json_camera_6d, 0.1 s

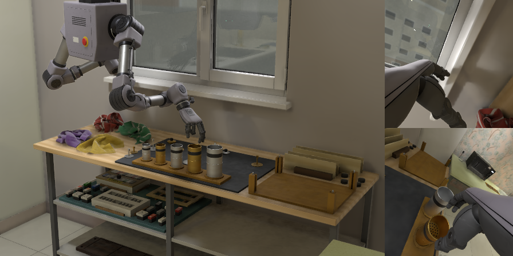R 10 43 2595, 0 96 28, 66 21 -72, 74, tips 15 2 125, 25 91 126, 5 91 125, -11 40 66, -27 37 59. L -388 -255 3259, -21 61 76, -65 49 -58, 96, tips 15 12 123, 26 -105 124, 5 -106 125, -16 -106 122, -40 -102 103. Base. Camera 970, 1 -96 -28
{"right": {"position": [0.010, 0.043, 2.595], "rotation": [0.754, -0.183, 0.630, 0.656, 0.215, -0.723], "gripper": 0.074, "thumb": [0.015, 0.002, 0.125], "index": [0.025, 0.091, 0.126], "middle": [0.005, 0.091, 0.125], "ring": [-0.011, 0.040, 0.066], "little": [-0.027, 0.037, 0.059]}, "left": {"position": [-0.388, -0.255, 3.259], "rotation": [0.730, 0.616, -0.296, -0.650, 0.494, -0.577], "gripper": 0.096, "thumb": [0.015, 0.012, 0.123], "index": [0.026, -0.105, 0.124], "middle": [0.005, -0.106, 0.125], "ring": [-0.016, -0.106, 0.122], "little": [-0.040, -0.102, 0.103]}, "base": [0.000, 0.000, 0.000]}

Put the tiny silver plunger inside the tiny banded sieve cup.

{"right": {"position": [0.010, 0.039, 2.594], "rotation": [0.754, -0.182, 0.631, 0.657, 0.215, -0.723], "gripper": 0.074, "thumb": [0.015, 0.002, 0.125], "index": [0.025, 0.091, 0.126], "middle": [0.005, 0.092, 0.125], "ring": [-0.012, 0.040, 0.066], "little": [-0.027, 0.037, 0.059]}, "left": {"position": [-0.388, -0.255, 3.259], "rotation": [0.730, 0.616, -0.295, -0.650, 0.494, -0.577], "gripper": 0.096, "thumb": [0.015, 0.012, 0.123], "index": [0.026, -0.105, 0.124], "middle": [0.005, -0.106, 0.125], "ring": [-0.016, -0.106, 0.122], "little": [-0.040, -0.102, 0.103]}, "base": [0.000, 0.000, 0.000]}
